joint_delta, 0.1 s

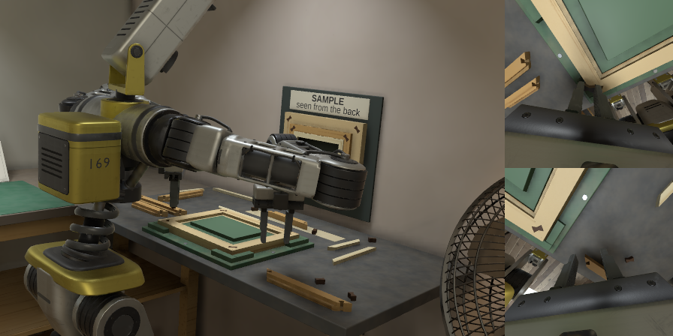R joints 72 69 -75 138 84 -93 16, 298 -234 942, 0 0 -100, 79 -62 0, 42. L joints 98 47 -103 137 -92 82 46, 291 143 943, 1 1 -100, -68 -73 -1, 19. Torso joints 416. Base. Camera -638 -1091 1339, 69 70 -19, 72 -69 7

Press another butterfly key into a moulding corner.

R486591513444506526327500 L493480504539494499545481 B500500500
